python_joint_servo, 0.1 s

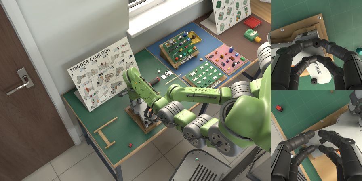R joints -30 -35 74 49 27 -68 92, 473 69 818, 38 37 -85, 70 -71 0, 6, tips 18 -11 147, 18 10 146, -18 11 147, -18 -11 147. L joints -16 34 16 41 41 -112 -162, 598 29 811, -4 -6 -100, 82 -57 0, 12, tips 20 13 146, 18 -15 146, -18 -4 145, -18 5 145. Torso joints 733. Base. Camera 122 643 2009, 36 -46 -81, -80 -61 0
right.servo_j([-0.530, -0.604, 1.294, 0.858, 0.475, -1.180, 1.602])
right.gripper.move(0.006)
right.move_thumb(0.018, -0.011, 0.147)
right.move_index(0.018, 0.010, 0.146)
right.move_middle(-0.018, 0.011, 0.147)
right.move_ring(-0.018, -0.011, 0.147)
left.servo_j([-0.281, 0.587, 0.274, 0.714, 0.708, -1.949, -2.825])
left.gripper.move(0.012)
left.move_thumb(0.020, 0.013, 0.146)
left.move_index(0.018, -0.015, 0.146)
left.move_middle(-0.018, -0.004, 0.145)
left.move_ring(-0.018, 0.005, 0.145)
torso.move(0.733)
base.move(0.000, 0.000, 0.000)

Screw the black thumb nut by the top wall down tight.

right.servo_j([-0.530, -0.600, 1.284, 0.852, 0.473, -1.172, 1.596])
right.move_index(0.018, 0.011, 0.146)
right.move_middle(-0.018, 0.012, 0.148)
right.move_ring(-0.018, -0.013, 0.148)
left.servo_j([-0.280, 0.589, 0.273, 0.713, 0.707, -1.950, -2.831])
left.gripper.move(0.000)
left.move_thumb(0.020, 0.010, 0.144)
left.move_index(0.019, -0.010, 0.144)
left.move_middle(-0.018, 0.000, 0.143)
left.move_ring(-0.018, 0.001, 0.143)
